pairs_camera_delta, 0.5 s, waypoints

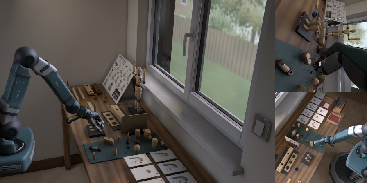R -200 210 1768, 54 82 17, 29 -37 88, 8, tips 15 31 124, 16 63 126, 7 44 66. Base. Camera 1004, 4 -92 -39

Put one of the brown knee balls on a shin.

position x=-46 y=-159 z=+92 rotation rx=+0.7 ry=-14.3 rz=-6.2 grip=-8 thumb thumb_x=+1 thumb_y=+5 thumb_z=-1 index index_x=+1 index_y=-6 index_z=-1 middle middle_x=+0 middle_y=+0 middle_z=+0
